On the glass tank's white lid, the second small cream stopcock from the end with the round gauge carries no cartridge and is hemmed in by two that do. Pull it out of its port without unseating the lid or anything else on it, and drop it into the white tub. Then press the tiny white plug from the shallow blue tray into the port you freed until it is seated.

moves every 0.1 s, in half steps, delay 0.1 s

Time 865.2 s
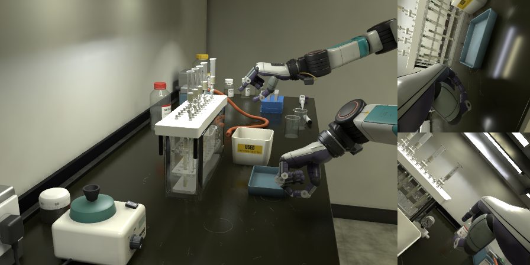C517 R544566567442580514419441501020t515520622i515575623m506536587r491531578l482532570e660525605 L557602460472587460582501443000t518461604i520446603m507467573r492471566l483469559e614538388

L504502489476516520500
L505504493478516522500
L507506493477516524500
L505506493477516524500
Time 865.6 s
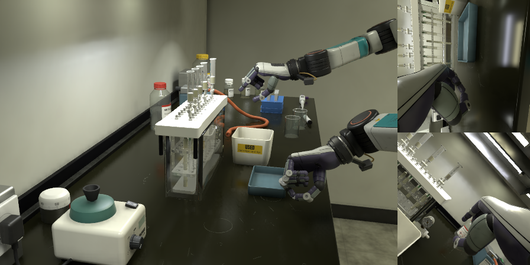C517 R544566567442580514419441501020t515520622i515575623m506536587r491531578l482532570e660525605 L557602457454573450575501433000t518461604i520446603m507467573r492471566l483469559e615539389

L505506493477516524500
L507506493479516525500
R500500500 L505508495480516521500
R498500498 L503508492480514519500
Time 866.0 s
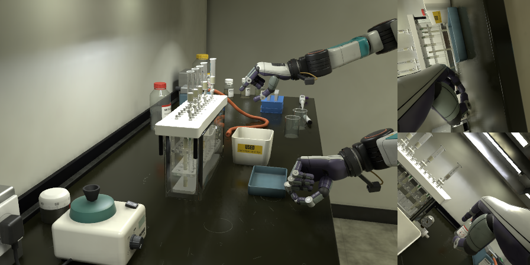C517 R545565567442580515419441501020t515520622i515575623m506536587r491531578l482532570e660525605 L558603456435554446565502424000t518461604i520446603m507467573r492471566l483469559e617541389

L505508493482512519500
L505508495485512517500
L503510494487510516500e501506506
L503516494489506514500e500508510
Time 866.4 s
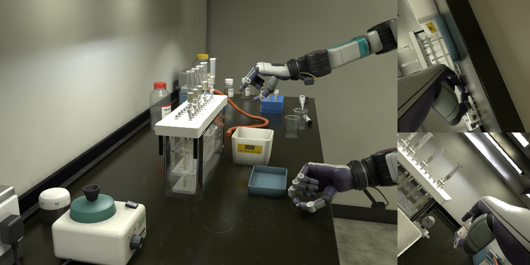C517 R544566567442580514419441501020t515520622i515575623m506536587r491531578l482532570e660525605 L558604454423536447557500418000t518461604i520446603m507467573r492471566l483469559e618543389

L503518496492504513500
L503516496494502511500
L503512496494502509500
L502508498497502508500t500497498i500502499
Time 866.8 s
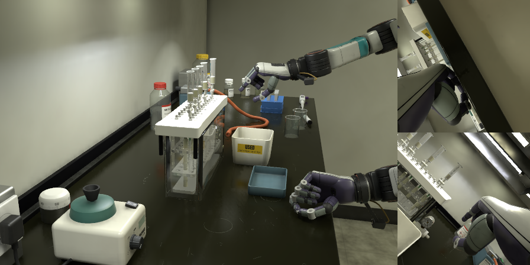C517 R545566567442580514419441501020t515520622i515575623m506536587r491531578l482532570e660525605 L558608453419525447554500416000t518461604i520446603m507467573r492471566l483469559e619546392

L500504500t500499500i500501500r500500499l500500501
Lt500501500i500499500r500500501l501500500
Lr500500499l501500500
R500498500 Lt500501500i500499500r500500499l501500500
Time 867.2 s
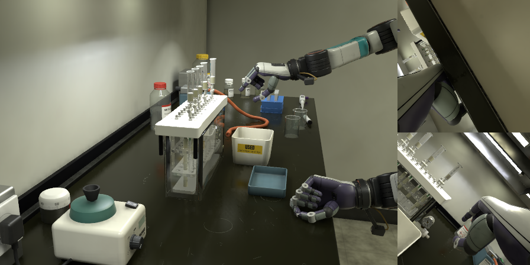C517 R545566567442580514419441501020t515520622i515575623m506536587r491531578l482532570e660525605 L558609453417521448553500415000t518462604i520446603m507467573r492471567l483469559e619547393

Lt500502500i500499500r500500499l500500501
Lt500504500i499497501l500500501
Lt500506500i499492501m500499503r500500503l500500502
Lt500504500i499493501m500498505l500500502
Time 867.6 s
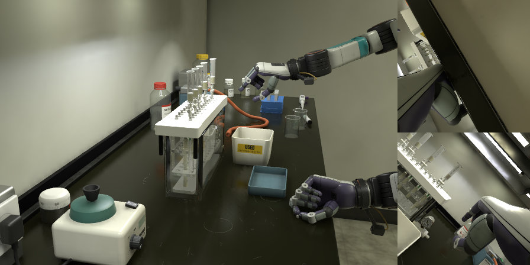C517 R544566567442580514419441501020t515520622i515575623m506536587r491531578l482532570e660525605 L558609453417521448553500415000t518464604i520444603m507467573r492471567l483469559e619547393

R502498500 Lt500501500m500498509r500500503l500499508
Lm500499506r500499503
R500500502 L500500502r500499503l500499505
Lm500499503r499499503
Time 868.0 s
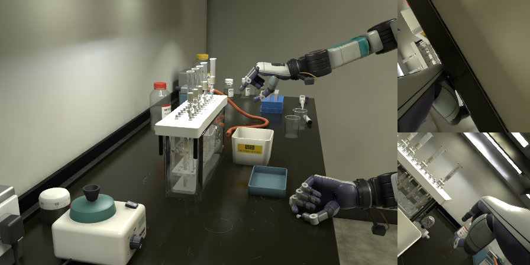C517 R544565567442580514419441501020t515520622i515575623m506536587r491531578l482532570e660525605 L559609453417521448554500416002t518468604i519437604m507465581r492471572l482469565e620547392

Lr499499503l500499502
Lm500499503r499499503l500499502
L500500500m500499502r500499503l500499502
R500500498 L500500498m500499502r500499502l500499502
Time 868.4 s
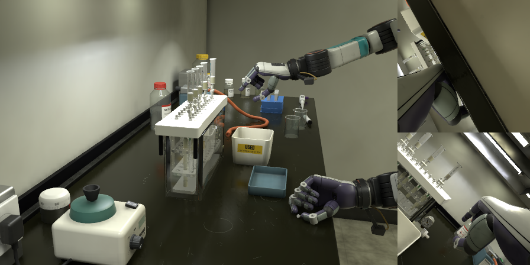C517 R545565567442580514419441501020t515520622i515575623m506536587r491531578l482532570e660525605 L558609453417521448553500415002t518467604i519437604m507464584r491470576l482468567e619547393

Ll500500502
Lm500500502l500500502
hold
hold
L502488500
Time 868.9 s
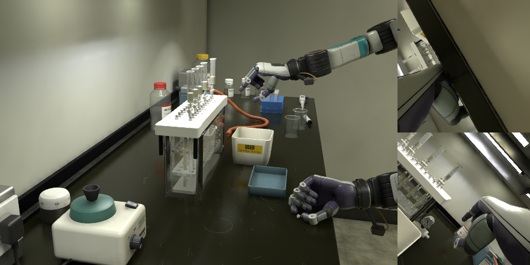C517 R544566567442580514419441501020t515520622i515575623m506536587r491531578l482532570e660525605 L558609453417521448553500415002t518467604i519437604m507463587r491469578l482468570e619547393

L502476500500500498500
L498480500506498487500
L498490500514498478500
L500494500519498473500
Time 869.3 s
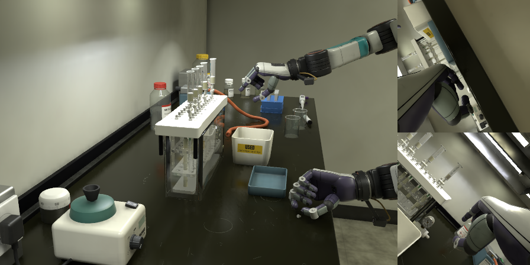C517 R544566567442580514419441501020t515520622i515575623m506536587r491531578l482532570e660525605 L558606453419528448554500416002t518467604i519437604m507464587r491469578l482468570e619545390

L500496500520496469500
L500496500520496469500
L500496500520496469500e491468480
L500496500522496469500
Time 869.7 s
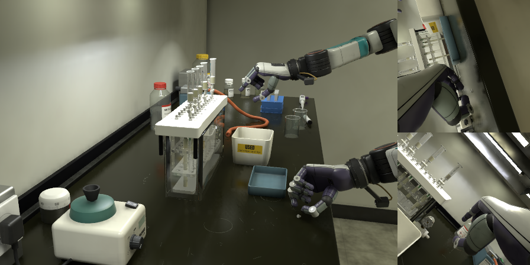C517 R544566567442580514419441501020t515520622i515575623m506536587r491531578l482532570e660525605 L559606453430553452556500417002t518467604i519437604m507464587r491469578l482468570e618539385

L498496500522498469500
L500500498520498469500
R502498500 L498500498520500469500
L496502499522500469500
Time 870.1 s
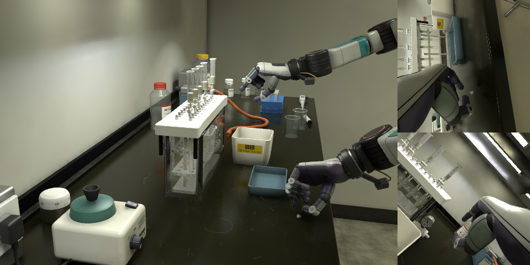C517 R545565567442580514419441501020t515520622i515575623m506536587r491531578l482532570e660525605 L559607454446575461558499418002t518467604i519437604m507464587r491469578l482468570e617533381

R498500500 L497504495522500471500
R500498498 L499504496519500473500
L498502498517500477500
L500502500514500478500
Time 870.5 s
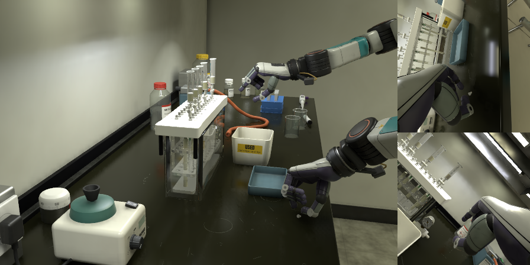C517 R545566567442580514419441501020t515520622i515575623m506536587r491531578l482532570e660525605 L559608454464590474557500418002t518467604i519437604m507464587r491469578l482468570e617527378

L498502498514500480500
L498502500511500484500
L500502498509500485500
L500500500508500489500
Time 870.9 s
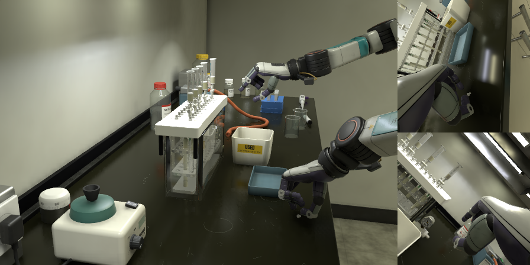C517 R545566567442580514419441501020t515520622i515575623m506536587r491531578l482532570e660525605 L559609454477596483557499418002t518467604i519437604m507464587r491469578l482468570e615523377

L500500500505500493500
L500500500503500494500
hold
hold
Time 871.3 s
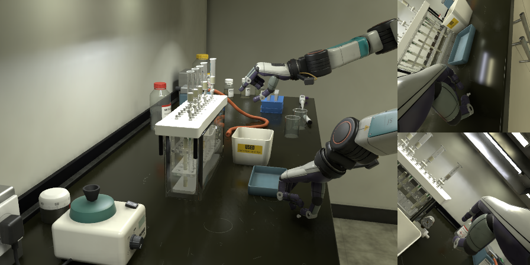C517 R545566567442580514419441501020t515520622i515575623m506536587r491531578l482532570e660525605 L559609454482598487558499418002t518467604i519437604m507464587r491469578l482468570e615522377

hold
L502504498500500502500
L502508498500498502500
L500508498500498502500
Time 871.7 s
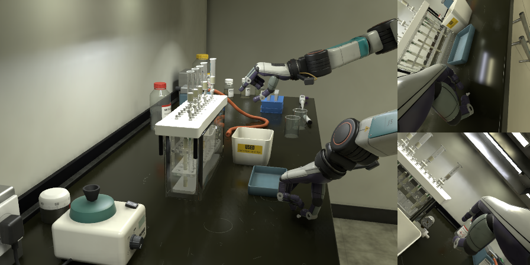C517 R545566567442580514419441501020t515520622i515575623m506536587r491531578l482532570e660525605 L559610454482597487558499418002t518467604i519437604m507464587r491469578l482468570e615522377

L500504500500498502500
L500504500
L502504498
hold
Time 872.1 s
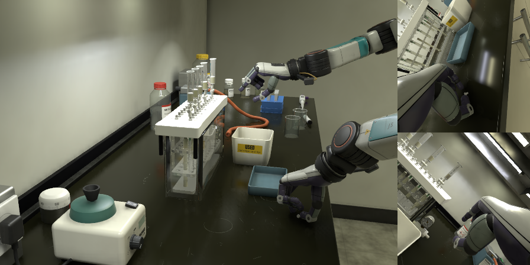C517 R544566567442580514419441501020t515520622i515575623m506536587r491531578l482532570e660525605 L559611454481597486559500419002t518467604i519437604m507464587r491469578l482468570e615523377

L502500498
hold
R498500500 L500500500
R498500502 L498500502
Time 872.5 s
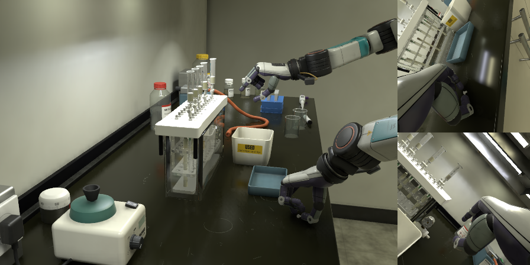C517 R545566567442580514419441501020t515520622i515575623m506536587r491531578l482532570e660525605 L560611453481597486559500419002t518467604i519437604m507464587r491469578l482468570e616524377

R502498502 L498498502
L498498502
hold
hold
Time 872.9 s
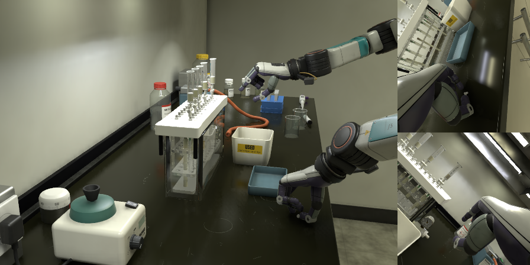C517 R545565567442580514419441501020t515520622i515575623m506536587r491531578l482532570e660525605 L559611454481597486559500419002t518467604i519437604m507464587r491469578l482468570e615524378

R500500498 L502500498
hold
hold
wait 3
L504498499
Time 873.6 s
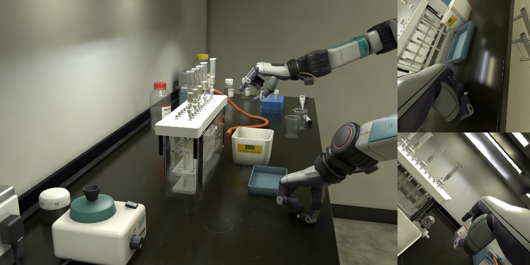C517 R544566567442580514419441501020t515520622i515575623m506536587r491531578l482532570e660525605 L559611454481597486559500419002t518467604i519437604m507464587r491469578l482468570e615524377

hold
L502500498
hold
hold
hold
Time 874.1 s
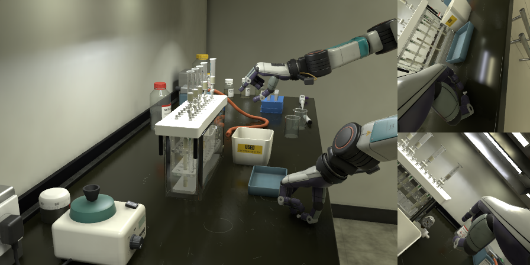C517 R544566567442580514419441501020t515520622i515575623m506536587r491531578l482532570e660525605 L559611453481597486559500419001t518466604i519438604m507464587r491469578l482468570e615524377

Lt500499500
Lt500497499i500503499m500501498r500501498l501500499
Lt500499500i500501500m499500500r500500499l500500501
Lt500499500i500501500
Lt500500501i500500501r500500501
hold
R502498500
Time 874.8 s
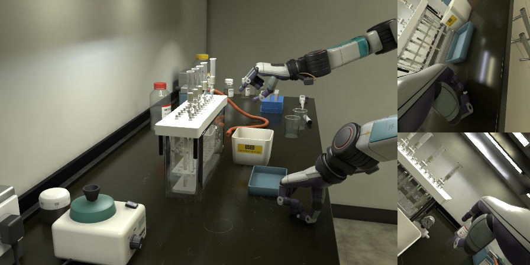C517 R544566567442580514419441501020t515520622i515575623m506536587r491531578l482532570e660525605 L559612454481597486559500419000t518466604i519439604m506464587r491469578l481468570e615524377

Lr500500499
Lr500500499
hold
R498498498
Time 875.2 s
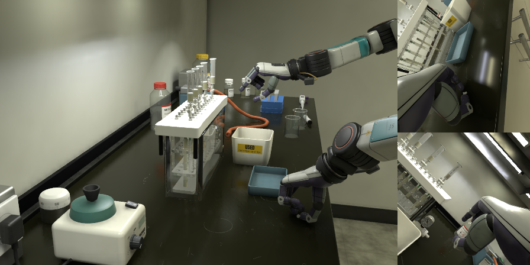C517 R545566568442580514419441501020t515520622i515575623m506536587r491531578l482532570e660525605 L559611454481597486558500419000t518466604i519439604m506464587r491469578l481468571e615524377

Ll501500500
L498500498
hold
hold
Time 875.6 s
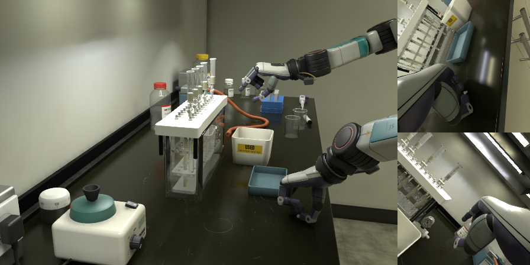C517 R544566567442580514419441501020t515520622i515575623m506536587r491531578l482532570e660525605 L559611453481597486559500419000t518466604i519439604m506464587r491469578l482468570e615523377

hold
Lt500496500i500503499
Lt500495500i501505499
hold
L502498502i501504499
Li500505499
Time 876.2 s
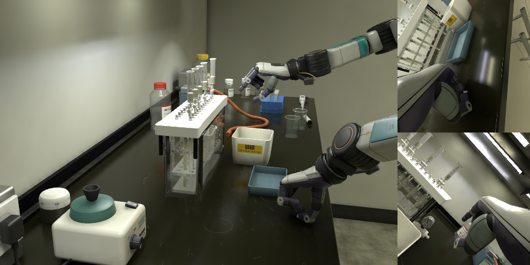C517 R544566567442580514419441501020t515520622i515575623m506536587r491531578l482532570e660525605 L559612453481597486559500419000t518461604i520443604m506464587r491469578l482468570e615523377

Lt500502499i500501499
Lt500498497i500503498m501501496r500501496l501500497
Li501504498m501502496l501501496
Lt500497498m501502496r500501496l502501496
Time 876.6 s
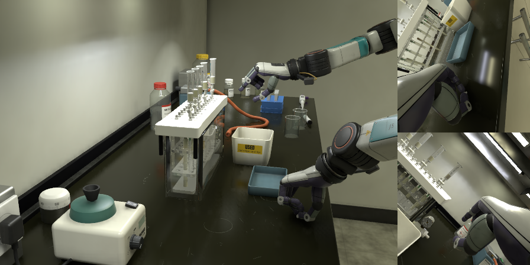C517 R544566567442580514419441501020t515520622i515575623m506536587r491531578l482532570e660525605 L559611453481597486559500419000t518461603i520446602m506464586r491469578l482468570e615523377

Lm500502496r500501496l502501496
Lt500496498m500502496r500501496l501500496
L498500500m500501496r500501496l501501496
R500500502 L498500502i500503498m500501496r500501496l501500497
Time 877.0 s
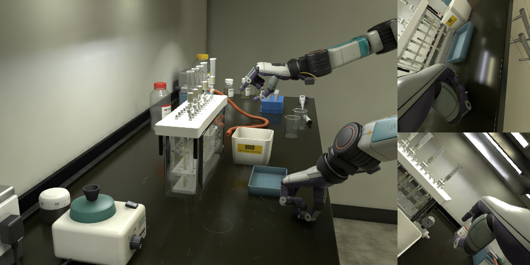C517 R545565567442580514419441501020t515520622i515575623m506536587r491531578l482532570e660525605 L560611453481597486559500419000t518461603i520446603m507467580r492470573l483469564e616523377

Lt501496498m500501496r500501496l501500497
hold
Lm500500497r500500496
hold
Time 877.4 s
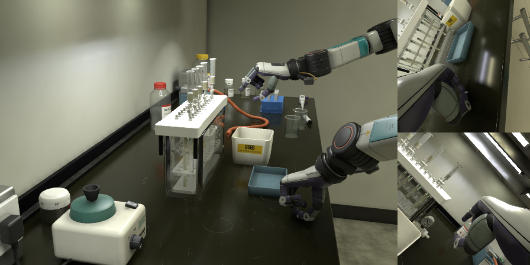C517 R544566567442580515419441501020t515520622i515575623m506536587r491531578l482532570e660525605 L559611453481597486559500419000t517461604i520447603m507468576r492471569l484469560e615523377

L502496498t501497498m500500498
L502492498t500498499i500501499m500499500r500499499l500500502
L500490498m500499502r500499500l500500503
L500490500t500498499m500499503r500499501l500500504
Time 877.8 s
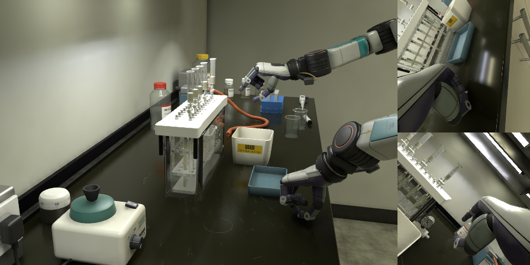C517 R544566567442580514419441501020t515520622i515575623m506536587r491531578l482532570e660525605 L559611453481597486559500419000t518461604i520447602m507467574r492471567l484469559e615523377

L500492500t500497499i500502499m500500503
L500494500e494492501
hold
hold
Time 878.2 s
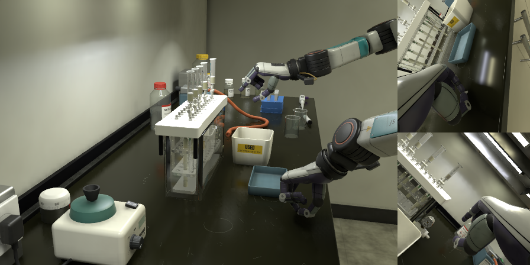C517 R544566567442580514419441501020t515520622i515575623m506536587r491531578l482532570e660525605 L559609453481597486559500419000t517461604i520446602m507467577r492470569l483470562e615522376

L502498500
hold
L500494500497502504500
L498484502494506509500
L497474506491512517500
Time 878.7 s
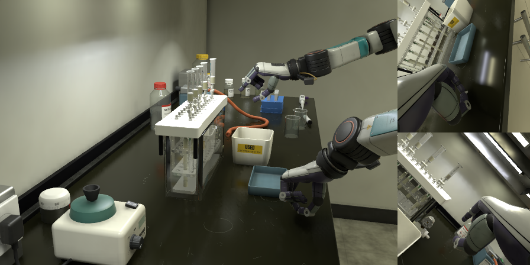C517 R544566567442580514419441501020t515520622i515575623m506536587r491531578l482532570e660525605 L559608453480597485558500419000t517461604i520446602m507467577r492470569l483470562e615521376

L494466511488516520500
R502498500 L491466515488516522500
R498500500 L487468518490516523500
R498500500 L489472516490516521500
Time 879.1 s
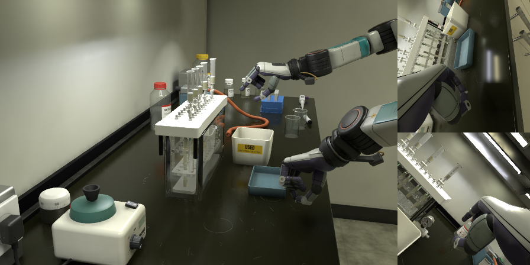C517 R545565567442580514419441501020t515520622i515575623m506536587r491531578l482532570e660525605 L557602455465592481549501413000t517461604i520446602m507467577r492470569l483470562e615520376

L491474515490514519500
Re496492501 L492478513491512517500
R500500500 L494480513491510515500
L496486509494508509500
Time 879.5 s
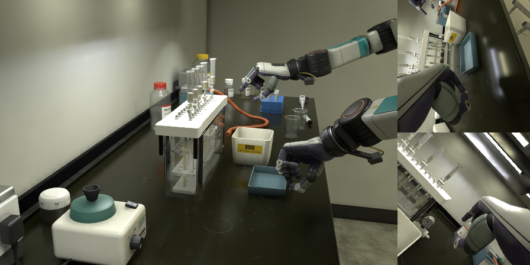C517 R545566567442580514419441501020t515520622i515575623m506536587r491531578l482532570e660525605 L554596459450584479539500408000t517461604i520446602m507467577r492470569l483470562e614520377

R502500500 L499494506
hold
hold
hold
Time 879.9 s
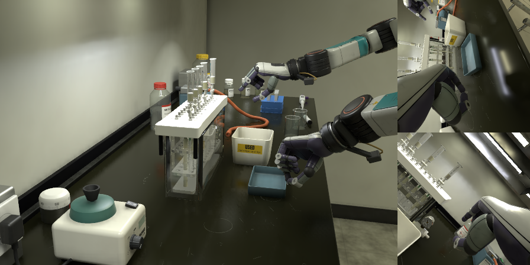C517 R544566567442580514419441501020t515520622i515575623m506536587r491531578l482532570e660524605 L553594460446581479536499407000t517461604i520446602m507467577r492470569l483470562e613520377

hold
hold
L502500500
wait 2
Lt501497498i500502500m500500501r499500500l500499502
hold
L502496502500500502500
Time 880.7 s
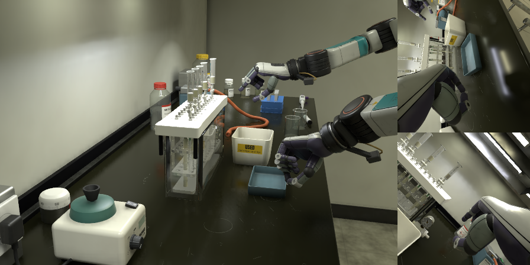C517 R544566567442580514419441501020t515520622i515575623m506536587r491531578l482532570e660524605 L553594460446581479536499407000t518461604i520446603m507467578r492470570l483469562e613520377

L497484516499504506500
R500498500 L489474537498508510500
R498500502 L480464555497510514500
R500500502 L475454569497512516500
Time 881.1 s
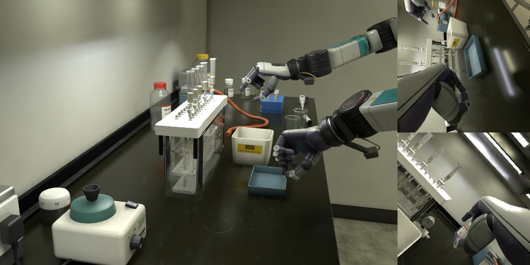C517 R544566567442580514419441501020t515520622i515575623m506536587r491531578l482532570e660524605 L551590465441578480532500405000t518461604i519446604m507467578r491470571l482469563e612521379

L474446574497514518500e461496544
L474444576496516520500e461492546
L471444578496516522500e463494548
L471444578496516522500e464494550
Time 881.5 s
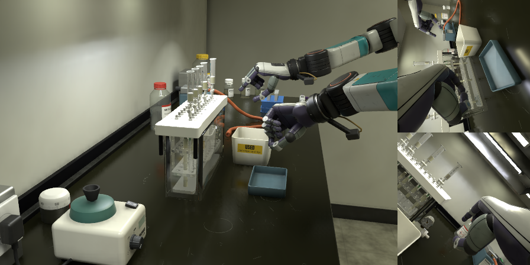C517 R544566567442580515419441501020t515520622i515575623m506536587r491531578l482532570e660524605 L545578482428568485521501402000t518461604i519446604m507467578r491470571l482469563e604520388

L471444578496516520500e466492553
L471444578496516520500e468488553
L471444578498516522500e470488553
L469448578498516522500
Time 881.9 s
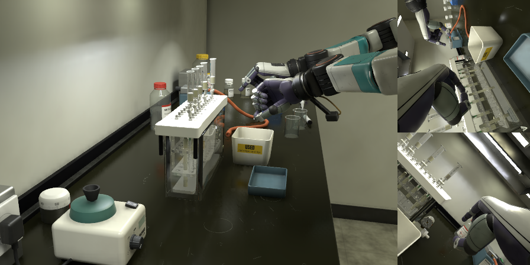C517 R544565567442580514419441501020t515520622i515575623m506536587r491531578l482532570e660524605 L537565500417556493509501400000t518461604i519446604m507467578r491470571l482469563e596518400

L466458571497514526500
L466468561499512528500i501503498
L468480553500512531500t501496498m500500499r500500498l501500500
L467488547500510531500i501504497m500500498r500501497l501500499
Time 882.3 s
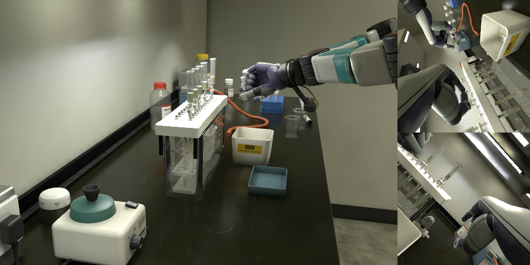C517 R544566567442580514419441501020t515520622i515575623m506536587r491531578l482532570e660524605 L529556516407538501499500400000t518461604i520446603m507467578r491470571l482469563e591518412

L464494540501508527500t500495497m500500497r500501496l501500498
L461498535504508523500m500500497r500501496l501500498
L458502531503504517500m500500497r500500496
L456506526504500513500l501500499e502520543
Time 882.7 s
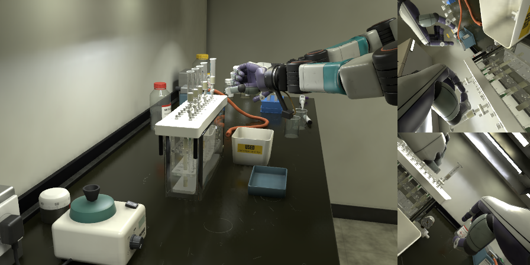C517 R544566567442580514419441501020t515520622i515575623m506536587r491531578l482532570e660524605 L521555525402520507493500400000t518461604i520447603m507467575r492471568l483469560e592525421

L461510521e503516537
L467512514501500504500e505514529
L475508505e502510521
L483506503e501506514
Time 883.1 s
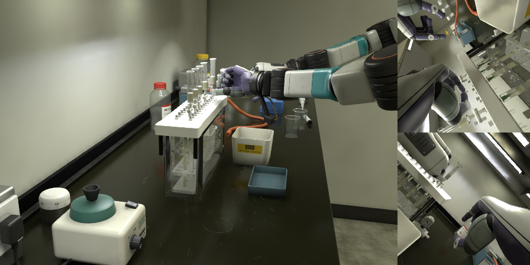C517 R544566567442580514419441501020t515520622i515575623m506536587r491531578l482532570e660524605 L512557529401514507493501400000t518461604i520446603m507467573r492471566l483469559e592529429

hold
R500498500 L498498500
R496500497 L498500498
hold
